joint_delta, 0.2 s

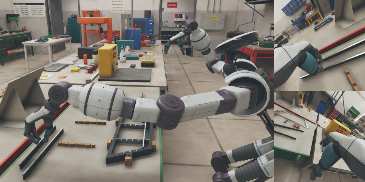R joints 105 71 -18 116 -98 111 -147, 581 -445 1196, 0 0 -100, 100 0 0, 119, tips 21 -14 152, 30 130 154, 6 130 155. L joints 124 53 -68 40 69 -66 6, 938 737 966, -1 -1 -100, -93 -36 1, 15, tips 21 -40 153, 34 -76 154, 9 -76 154. Torso joints 292. Base. Camera 239 1473 1489, 31 -90 -31, -94 -33 0

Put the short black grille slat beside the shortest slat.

R498501500499500499498500t500500500 L500500499502498500502501t500500499i500500500 B495524465
